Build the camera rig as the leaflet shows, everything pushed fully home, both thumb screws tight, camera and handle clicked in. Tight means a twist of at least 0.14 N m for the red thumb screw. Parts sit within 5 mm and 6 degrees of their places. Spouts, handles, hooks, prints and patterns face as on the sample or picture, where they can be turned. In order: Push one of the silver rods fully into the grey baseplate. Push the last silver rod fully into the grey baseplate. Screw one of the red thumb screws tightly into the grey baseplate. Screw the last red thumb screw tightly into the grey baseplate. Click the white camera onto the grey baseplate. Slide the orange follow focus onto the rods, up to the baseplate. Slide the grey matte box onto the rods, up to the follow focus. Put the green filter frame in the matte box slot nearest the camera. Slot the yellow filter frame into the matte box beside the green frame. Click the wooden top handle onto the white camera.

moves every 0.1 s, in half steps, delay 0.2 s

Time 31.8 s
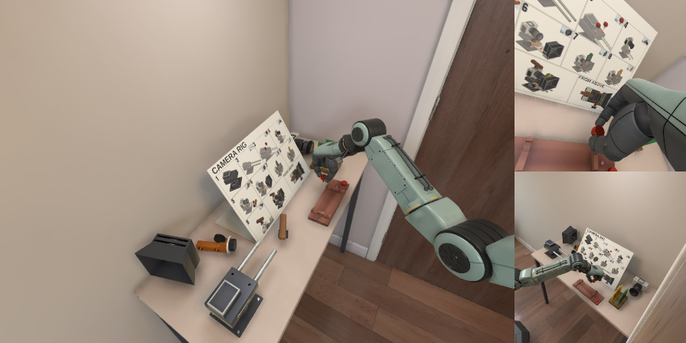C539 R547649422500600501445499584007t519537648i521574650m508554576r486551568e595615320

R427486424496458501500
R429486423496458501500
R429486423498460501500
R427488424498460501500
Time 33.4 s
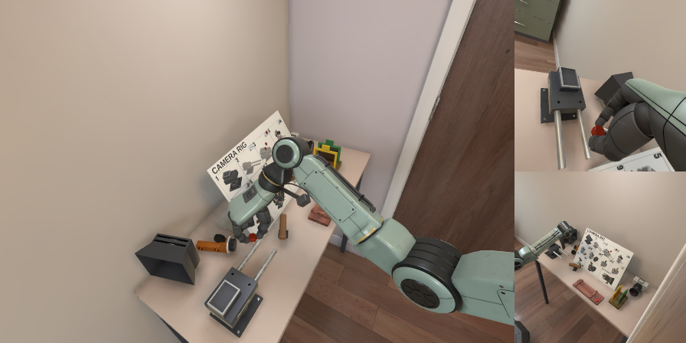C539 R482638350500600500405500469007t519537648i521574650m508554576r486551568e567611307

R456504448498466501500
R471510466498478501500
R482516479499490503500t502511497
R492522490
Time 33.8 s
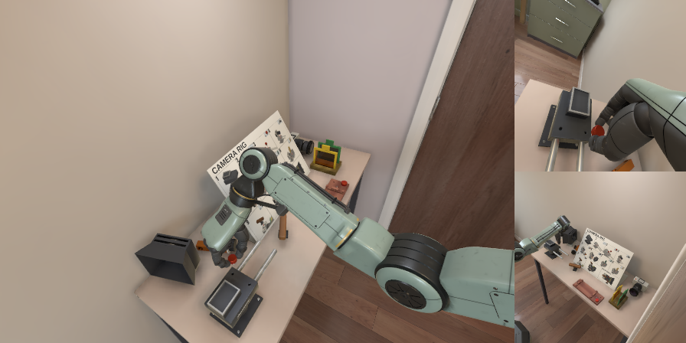C539 R470639337501600500418501443007t519537648i521574650m508554576r486551568e556603305

R499526498500500500500
R501516502
hold
R500500500
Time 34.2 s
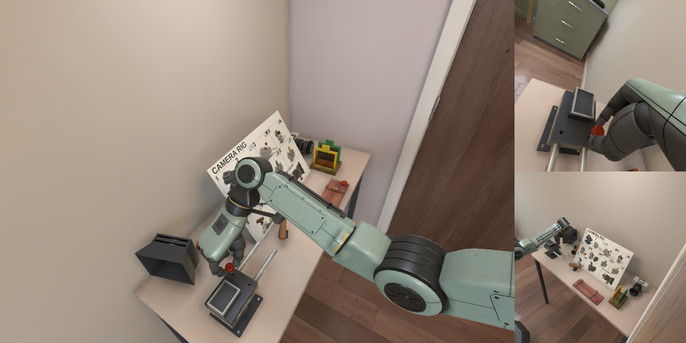C539 R469644335500600500420500441007t520538648i521574650m508554576r486551568e555603304

hold
hold
R503504501499500503500
R503510503498500505500
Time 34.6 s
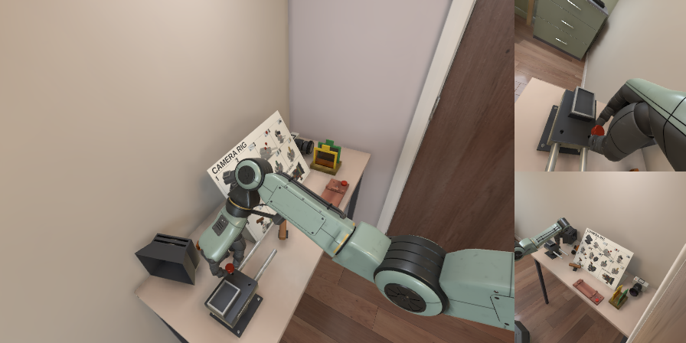C539 R469644335500600500419500441007t520538648i521574650m508554576r486551568e555603304

R503512501
R502514499
R502514499
R500512500500504500500
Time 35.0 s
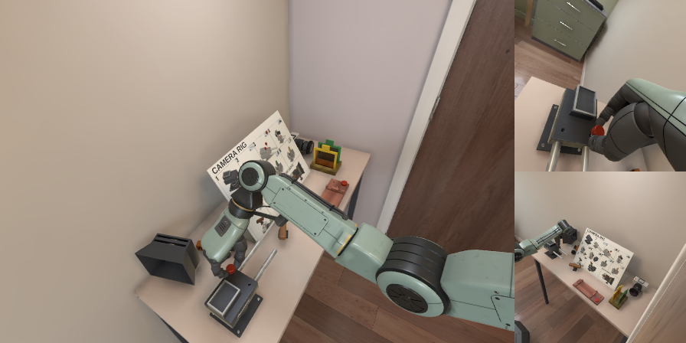C539 R469647335498600499420498441007t520538648i521574650m508554576r486551568e557604304

R500512500500518500500
R498502501501536502500
R500500500501554502500
R500502500500568500500
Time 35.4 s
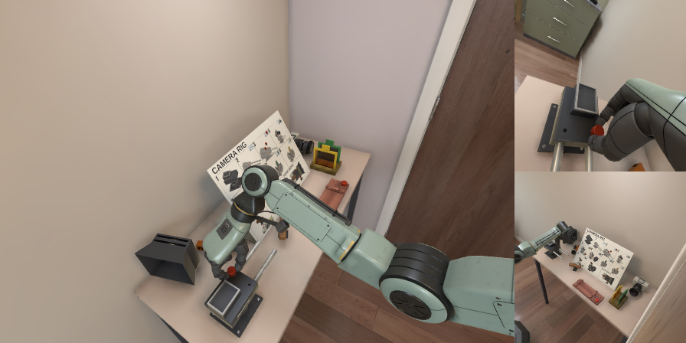C539 R469649335498600499414498449007t520538648i521574650m508554576r486551568e558607302

R500502500500572500500
R499500498500572500500
R499500498500572500500
R499502498502570499500
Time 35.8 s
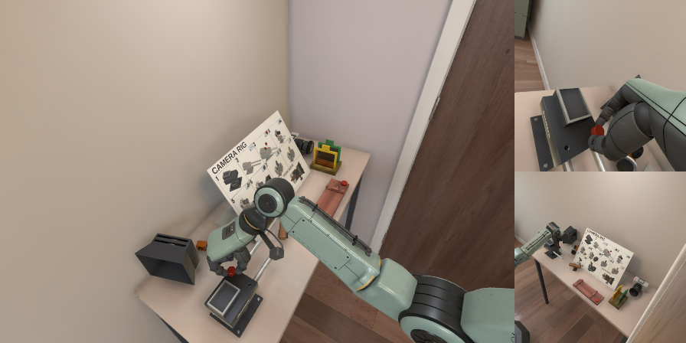C539 R469649335497600500400497498007t520538648i521574650m508554576r486551568e565619293

R499500498502562499500
R500500500502550499500
R500500500502532499500
R500500500500514500500
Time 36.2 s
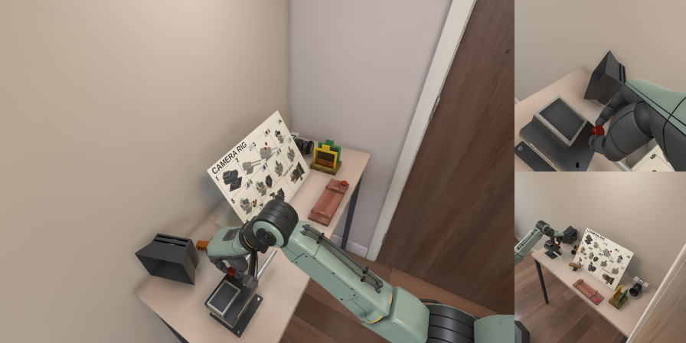C539 R469649335498600501412498547007t520538648i521574650m508554576r486551568e567625284

hold
hold
R502500499499498498500t501507498i501493498
R506500498496500495500t500502500i500498500
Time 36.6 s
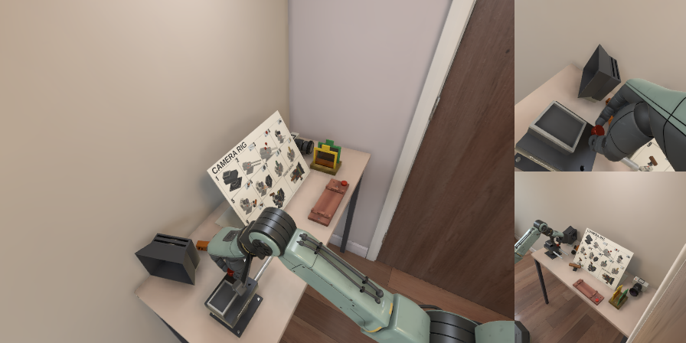C539 R469649335498600501417497556007t520538648i521574650m508554576r486551568e567626282

R508500497t500499500i500499500
R510500499499500498500i500499499
R517500505t500498500i500499499
R522502509t500498500i500498499
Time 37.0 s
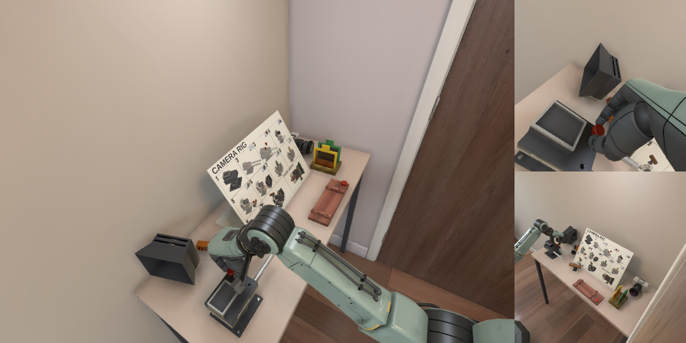C539 R469648334500600500417500556008t520538648i521577651m508554576r486551568e566625282

R526502508t500498500
R528500501i501495499
R526500489i501494499
R521502480i501493498
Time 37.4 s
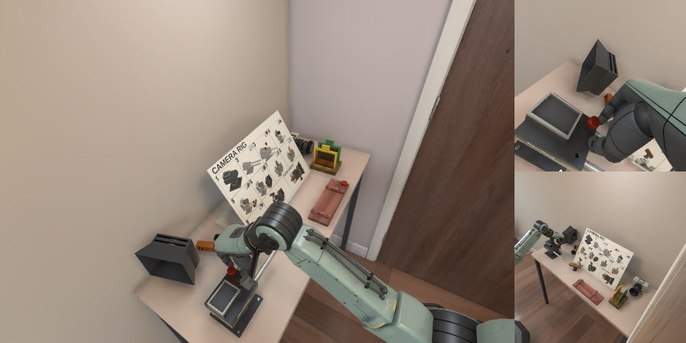C539 R474649336500600500417500556013t520536648i520581650m508554576r486551568e568626282

R513500476i501495499m500500501r500500501
R503500473i501496499
R494502472
R487502475i500501500
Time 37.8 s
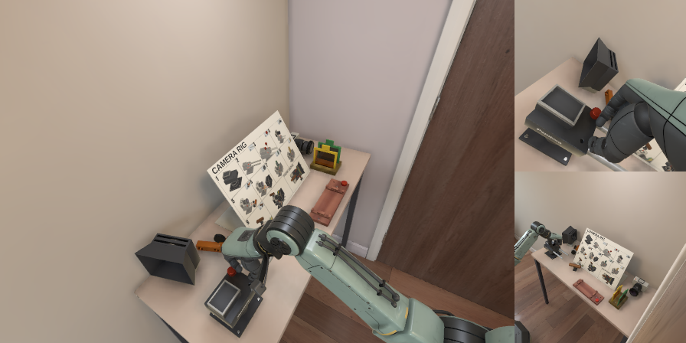C539 R478648334500600500417500556010t520535648i521576649m508554576r486552568e572629280

R479502482i500503501
R475502490i499504501
R477500500i499505501
R477500508i499505501
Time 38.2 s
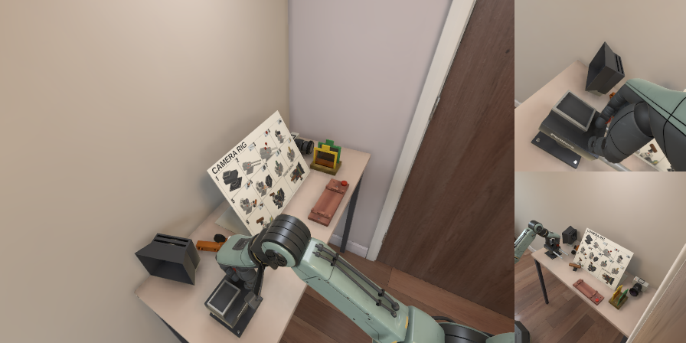C539 R475648328500600500417500556009t520535648i522573649m508554577r486552569e571629278

R480500516i499506502
R486500522i499506502
R497500527i499505501
R506500530
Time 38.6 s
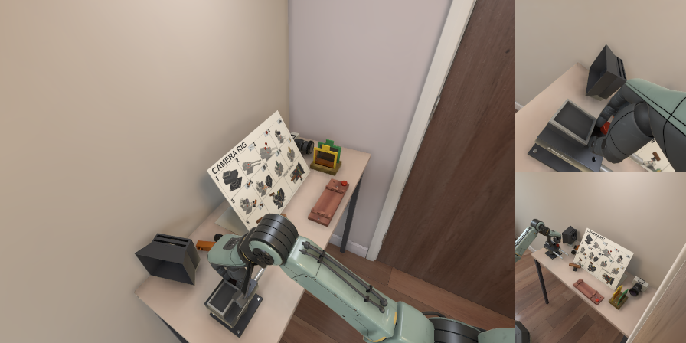C539 R470648329500600500417500555011t520535648i521577650m508554577r486552569e567627279

R514500527
R519500519
R522500509i500497499
R524500502i500495499
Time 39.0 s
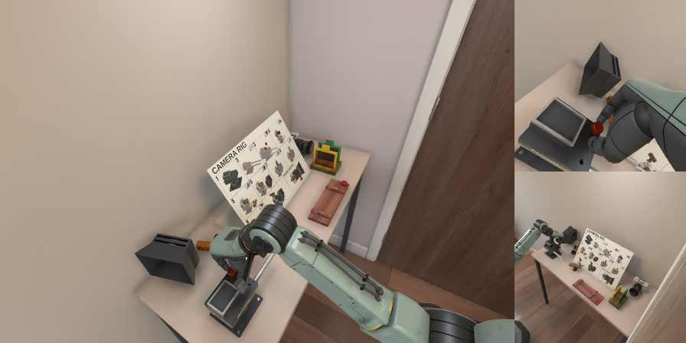C539 R471649335500600500417500555014t520535648i520583651m508554577r486552569e567625282

R525500493i501494499
R523500486i501493499
R514500478i501492499
R506500475
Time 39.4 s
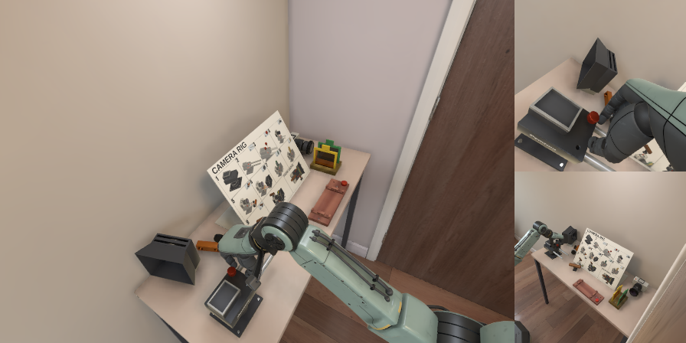C539 R477649335500600500417500556013t520535648i520581650m508554577r486552569e570628282

R497500473
R489500474
R483500481i500501500
R476502487i500502500
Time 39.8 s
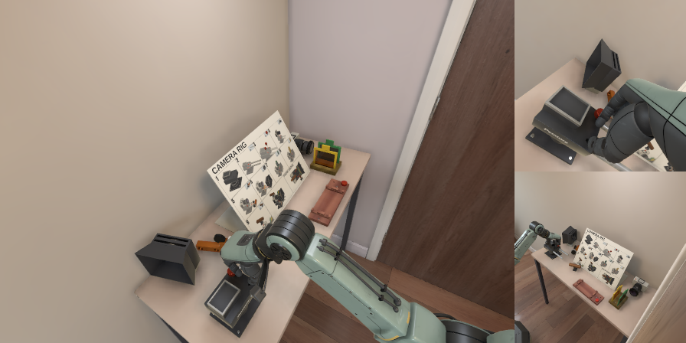C539 R478648330500600500417500556010t520535648i521574649m508554577r486552569e572630279

R476500498i500503500
R478500504i499504501
R487500505i499505501
R495500504i499506501
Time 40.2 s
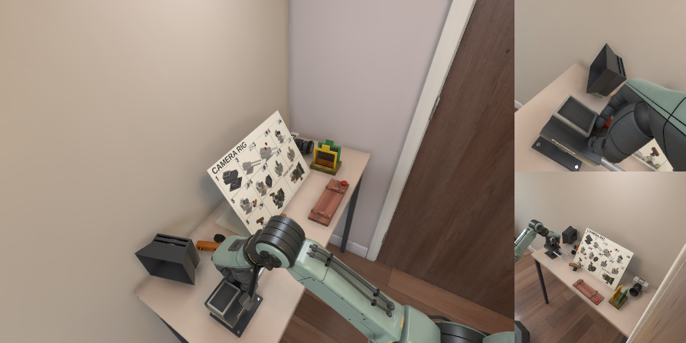C539 R473648328500600500417500555009t520535648i522574649m508554577r486552569e569628278

hold
Ri499504501
Ri499504501
hold
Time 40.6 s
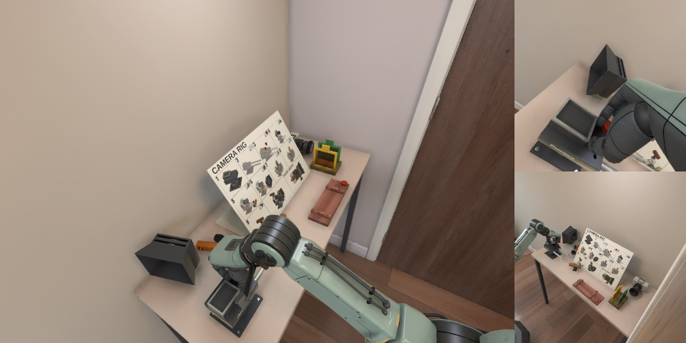C539 R471649328500600500417500555011t520535648i521577649m508554577r486552569e568627279

R498500505
R495502510
R493502511i499502500
R496502512
